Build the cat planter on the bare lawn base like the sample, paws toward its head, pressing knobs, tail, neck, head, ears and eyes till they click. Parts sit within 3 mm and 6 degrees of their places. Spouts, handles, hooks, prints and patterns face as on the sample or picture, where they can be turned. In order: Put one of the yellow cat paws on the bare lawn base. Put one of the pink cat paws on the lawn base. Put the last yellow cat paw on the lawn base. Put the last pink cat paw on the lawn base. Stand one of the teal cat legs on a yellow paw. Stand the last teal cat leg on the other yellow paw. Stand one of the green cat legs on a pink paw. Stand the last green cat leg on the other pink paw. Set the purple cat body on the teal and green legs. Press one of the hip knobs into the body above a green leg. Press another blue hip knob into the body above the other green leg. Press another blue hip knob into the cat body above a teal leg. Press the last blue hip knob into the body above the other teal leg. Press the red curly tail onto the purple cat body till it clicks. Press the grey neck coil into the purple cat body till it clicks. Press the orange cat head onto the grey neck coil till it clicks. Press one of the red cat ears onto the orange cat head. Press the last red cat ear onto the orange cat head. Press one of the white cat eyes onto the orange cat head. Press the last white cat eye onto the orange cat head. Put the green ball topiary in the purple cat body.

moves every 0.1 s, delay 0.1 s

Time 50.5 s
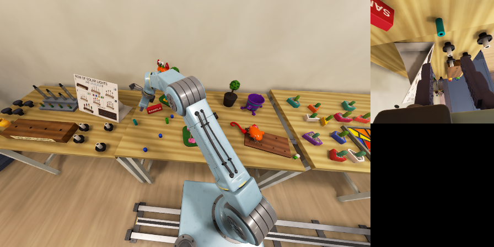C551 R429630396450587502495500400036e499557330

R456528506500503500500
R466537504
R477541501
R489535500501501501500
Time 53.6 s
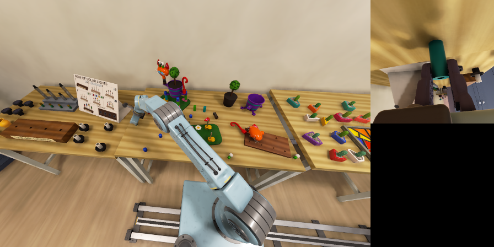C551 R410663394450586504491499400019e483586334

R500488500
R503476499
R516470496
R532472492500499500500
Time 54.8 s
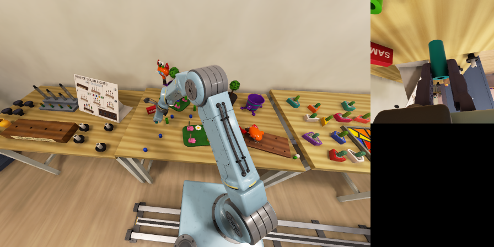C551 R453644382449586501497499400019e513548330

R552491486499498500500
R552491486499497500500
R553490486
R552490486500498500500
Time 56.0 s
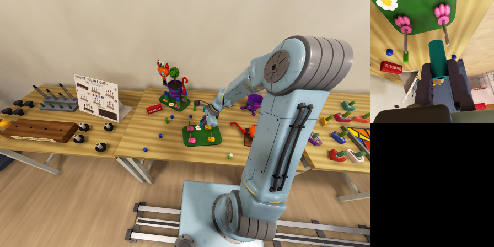C551 R522631364449586495508499400019e553527312

R536506491500499500500
R521511495
R508509498
hold
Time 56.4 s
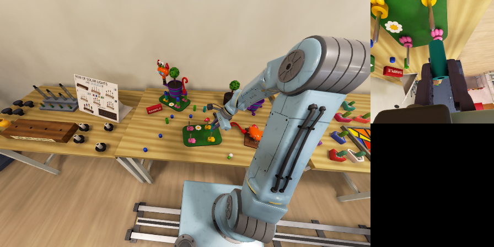C551 R535634360449586495509499400019e560526310

R500500500
hold
R500501500
R500507500
R499513500
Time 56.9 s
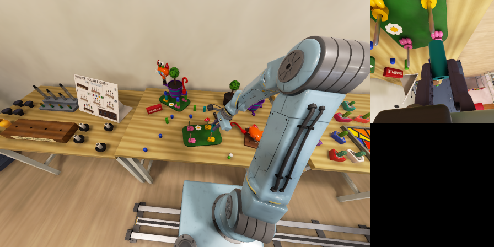C551 R536634360449586495509499400019e560527311

R499513500
R500511500501500499500
R500509500
R500510500
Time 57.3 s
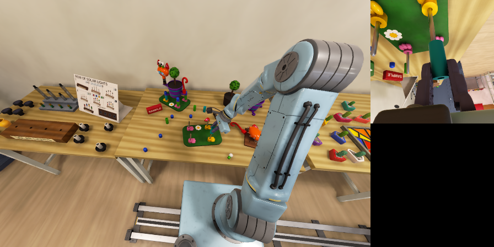C551 R535639360450586496509500400019e561529314

R500515499
R500519499
R500523499e510514516
R500524499
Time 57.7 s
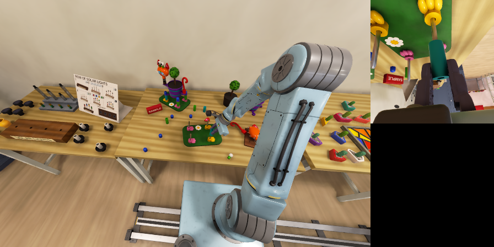C551 R535645361450586496509501400019e563532318

R500521499
R499516498499500500500
R500512498
R499508498
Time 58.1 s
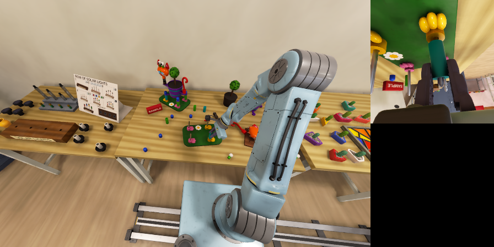C551 R535654361450586496509500400019e566537325

hold
hold
R500500500
hold
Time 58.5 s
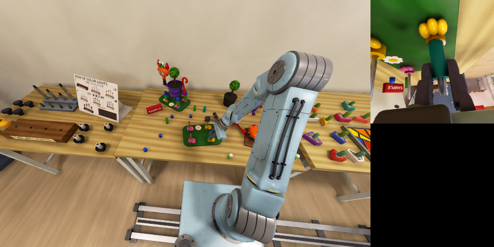C551 R535655361450586496509500400019e567538326

hold
hold
R500500500500500500514
hold
hold
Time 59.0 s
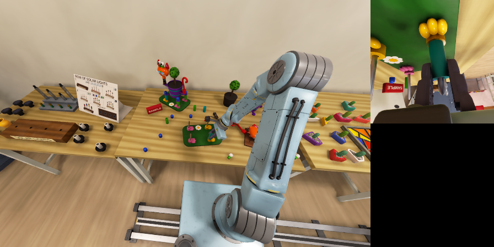C551 R535655361450586496509500400022e567538326

hold
hold
hold
R500501502
R499500504
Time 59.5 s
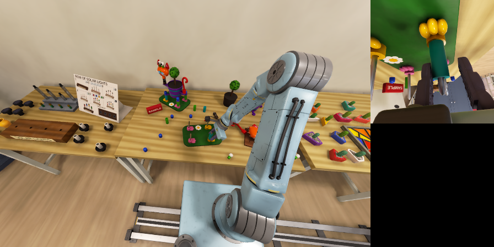C551 R535655361450586496509500400033e567538326

R499491504
R500480502
R500468505500499499500
R499462512501498498504
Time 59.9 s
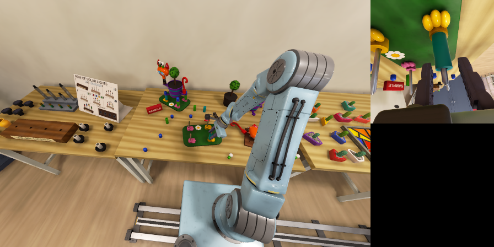C551 R535651362450586495509500400033e565536324

R496469526502496494500
R496482541502494491500
R494492550502493489500
R494497551503493489500
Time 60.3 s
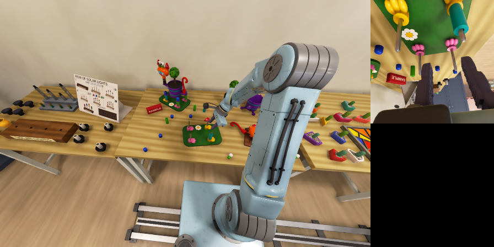C551 R534639373457590495515501401037e557532320

R494501551504493488500
R495504550503493488500
R495506550503493489500
R495509550504493489500
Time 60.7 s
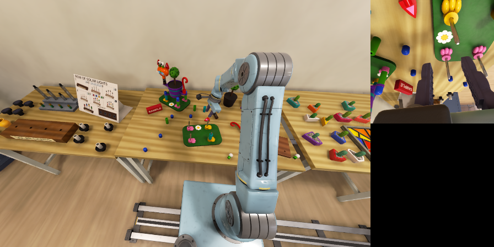C551 R532639395474596495526502403037e547541331

R495512551504492488500
R495515548503492489500
R497520545503493490500
R500524538503495491500
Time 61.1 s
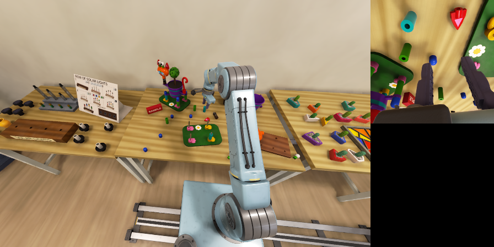C551 R529643416491600497537501407037e539556344

R502523524502497494500
R504520511501498498500
R504511503
hold
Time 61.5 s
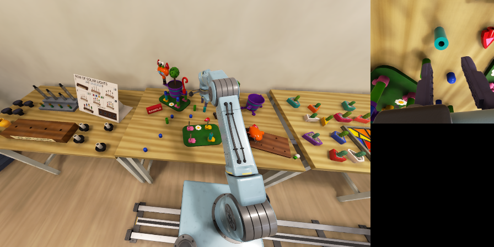C551 R530652428500600500542500409037e535570352

R500501500
hold
hold
hold
R504507500
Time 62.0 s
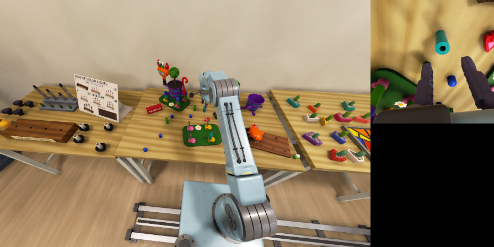C551 R530654428500600500542500409037e535571352

R508515500
R508519500
R506519500
R504515499
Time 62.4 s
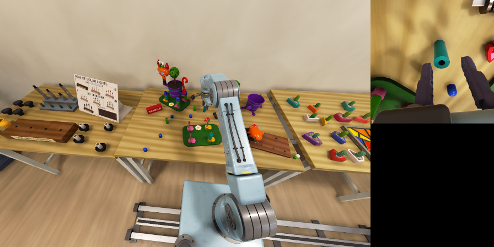C551 R533660428499600500542500409037e537573354

R503511498
R501505498
hold
hold
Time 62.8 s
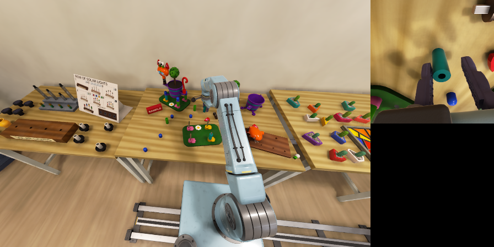C551 R534664427500600500542500409037e537575354

R500500500500500500477
hold
hold
hold
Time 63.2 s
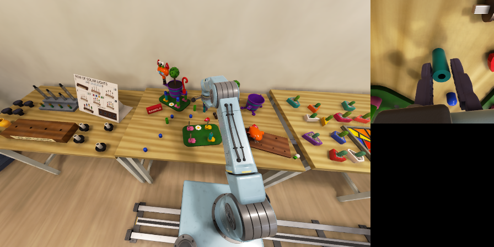C551 R534664427499600500542500409021e537575354

hold
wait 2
R500500500500500500490
hold
hold
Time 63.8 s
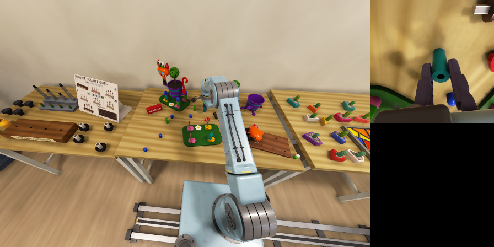C551 R534664427500600500542500409020e537575354

hold
hold
R500490500
R500479499
R499469491500501500500
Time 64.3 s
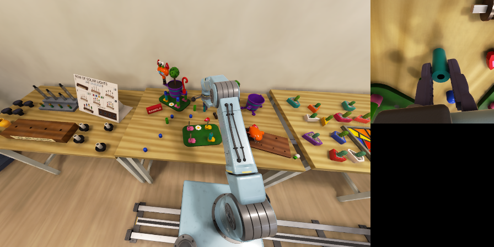C551 R534659427499600500542500409020e537573353

R500465482
R500467471500502500500
R500471461
R500475457500502500500
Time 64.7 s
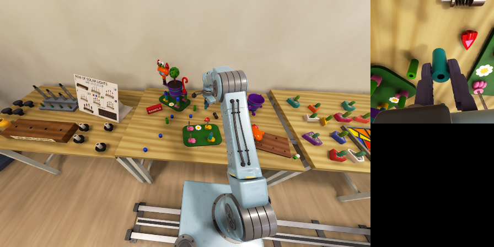C551 R534647418500600500540501408020e537560347

R500475456500503500500
R500475456499503500500e504462465
R500476457499502500500
R500480458500502500500
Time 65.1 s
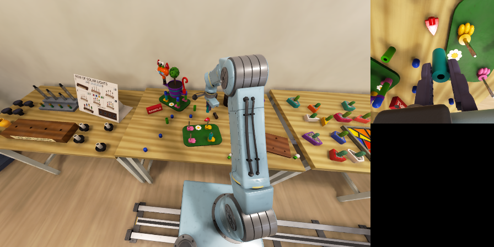C551 R534636399500600501537501407020e537542332

R499486462500502500500
R500499475
R500510488
R500509495
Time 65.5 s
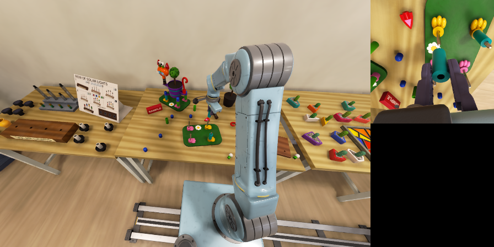C551 R534633385500600501535501406020e538532320

hold
R500500500500501500500
hold
hold
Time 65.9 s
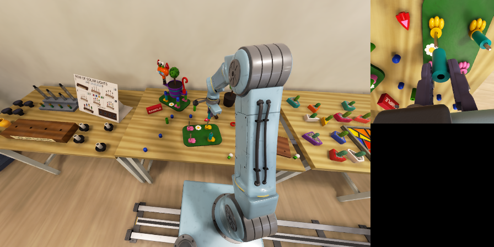C551 R534634384500600501534501406020e538532320

hold
hold
hold
R499500500
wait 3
R501506502
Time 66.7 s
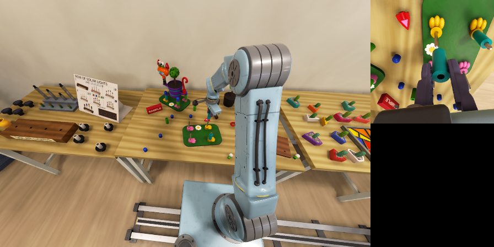C551 R534634384500600501534501406020e538532320

R501513503499500501500
R501514503
R500511501500500500500
R500509499
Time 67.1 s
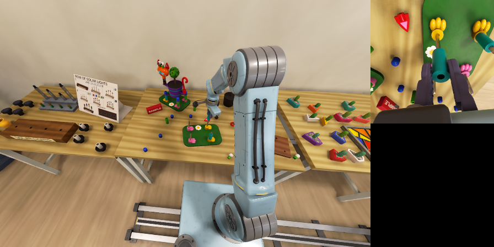C551 R534638385499600500534500406020e538534323

R500510499
R500514500
R500518500
R500522500
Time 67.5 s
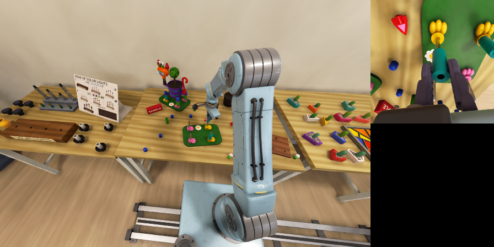C551 R534644385499600500534500406020e537537326

R500524500
R500521500
R500516500
R500510500
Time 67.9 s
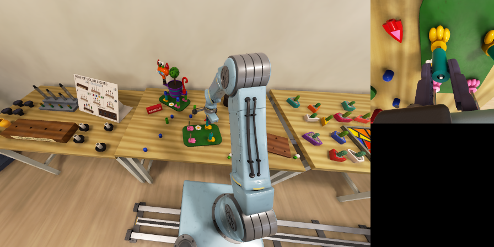C551 R534653385499600500534500406020e537541330

R500507500
hold
R500501500
R500500500
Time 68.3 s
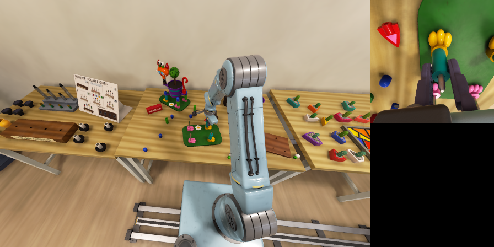C551 R534656385499600500534500406020e537542332

hold
R500500500500500500513
hold
hold
hold
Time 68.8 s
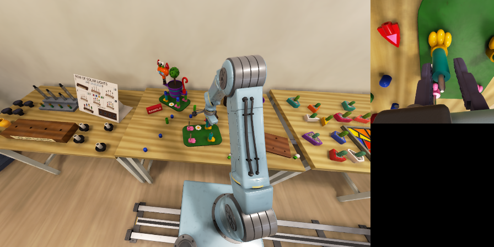C551 R534656385499600500534500406032e537543332

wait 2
R499500503
R498498506
R498489504
R498477501
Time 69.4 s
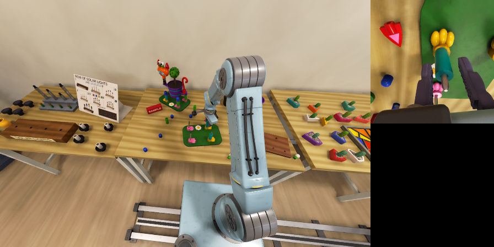C551 R533656386499600500534500406033e536543332

R492465501
R483461503500499500504
R467471506
R454484509500498500500
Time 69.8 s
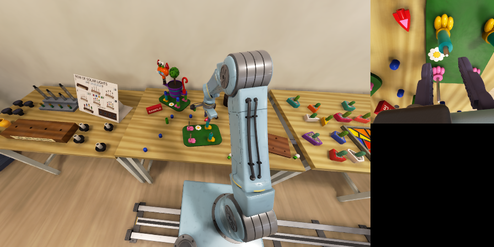C551 R530643387499600500534500406034e535537326

R447493510
R445497510500498500500
R445501510500498500500
R445504510500498500500
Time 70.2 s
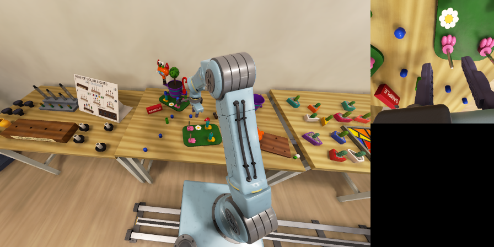C551 R508638391499600500537500407037e524540326

R447505510500498500500
R446507510500498500500
R448510510
R449513509501498500500
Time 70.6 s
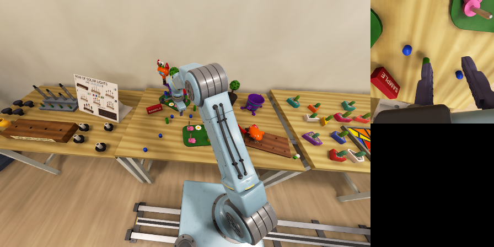C551 R484640395500600499539499408037e511548329

R451518508
R458522507500498500500
R475523505
R490521502
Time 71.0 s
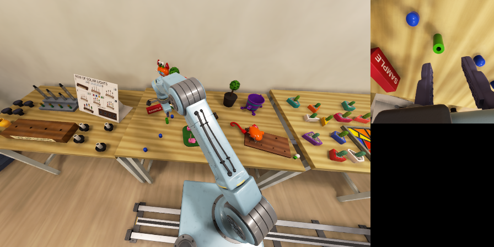C551 R464647398500600499541499409037e499562333

R498512500
hold
hold
R501500500
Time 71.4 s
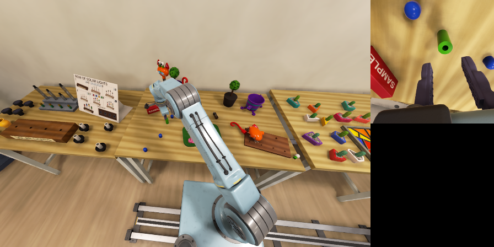C551 R461653399500600500542499409037e497566335

R501501500
R504507499
R508515498
R508519498
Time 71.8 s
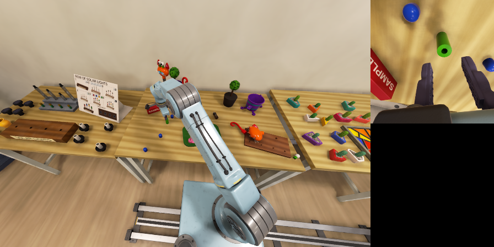C551 R462655398500600500542500409037e497566335

R506519498
R504516498
R502511498
R501505498
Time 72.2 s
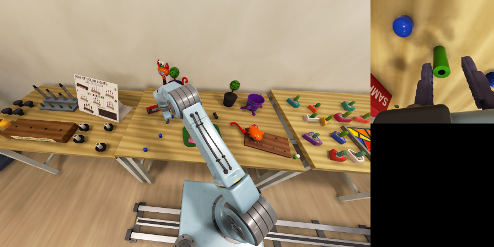C551 R464663398500600500542500409037e497568336

hold
R500500500
R500500500500500501477
hold
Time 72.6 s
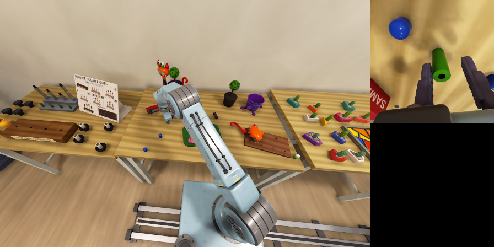C551 R465664397500600500542500409037e497568337

hold
hold
hold
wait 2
R500500500500500500490
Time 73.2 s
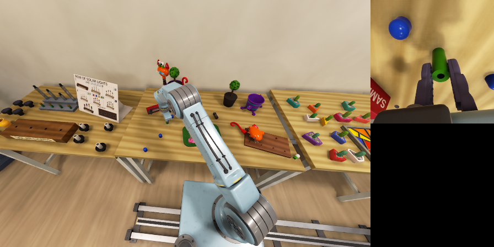C551 R465664397499600500542500409020e498568337

hold
hold
hold
hold
R500490500e504495500
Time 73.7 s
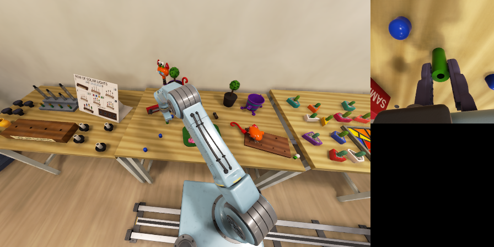C551 R465664397499600500542500409020e498568337

R501479499
R507470493500499500500
R514467486499498500500
R524469477499497500500
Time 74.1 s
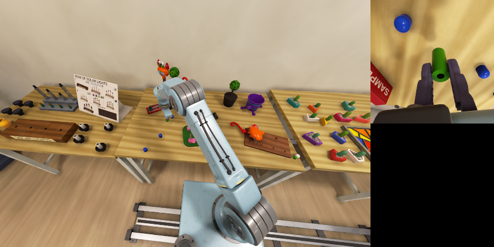C551 R467654395499600500543500410020e500563334

R530475470500496500500
R532480468500496500500
R533480467499496500500
R533480467499496500500
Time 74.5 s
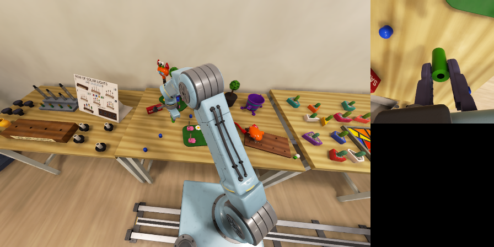C551 R479643383499600500548500412020e509546325

R533479467500496500500
R532480468500496500500
R532481468499496500500
R531485469499496500500
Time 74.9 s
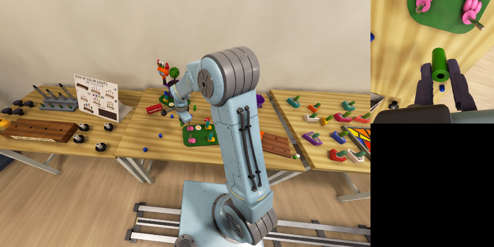C551 R494634368498600500553501415020e520532313

R528490471500496499500
R520501480
R510510490
R504509497499500500500
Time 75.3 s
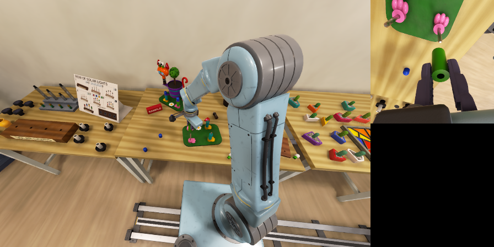C551 R504632358499600500557500418020e527524304

R501503499
hold
hold
R500507501500500499500
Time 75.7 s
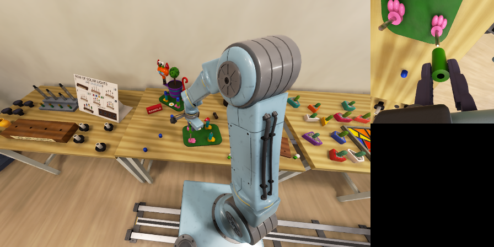C551 R505634357499600499557500418020e528525304

R501514501
R501515501500500499500
R501511500
R500509500
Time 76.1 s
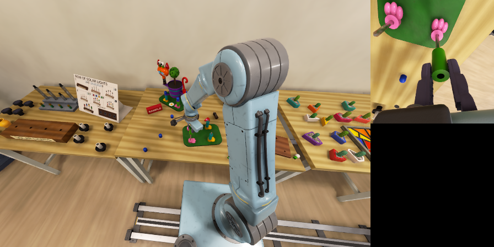C551 R505639358500600499557499418020e526527307

R500510500
R500513500
R500518500
R500523500
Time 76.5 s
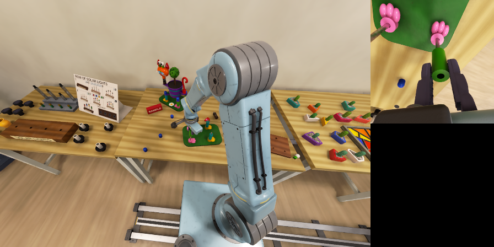C551 R505644358500600499557499418020e524529310

R500524499
R500521499
R500515500
R500510500
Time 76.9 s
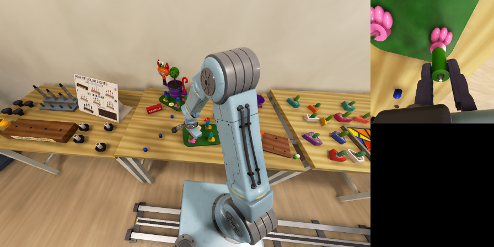C551 R505654358500600499557499418020e521534317

R500507500
R500504500
hold
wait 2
R500501500500500500513
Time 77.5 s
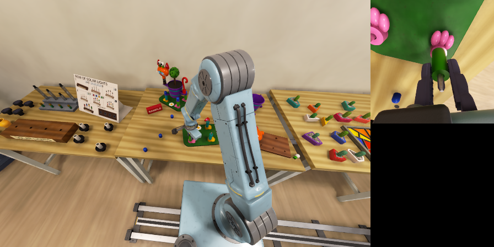C551 R505656358500600499557499418020e521535319

hold
hold
hold
hold
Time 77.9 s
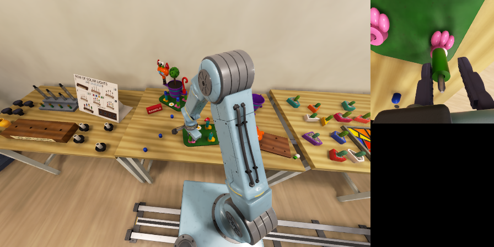C551 R505656358500600499557499418033e521535319

hold
R498500503
R496498505
R497489504
R499479502
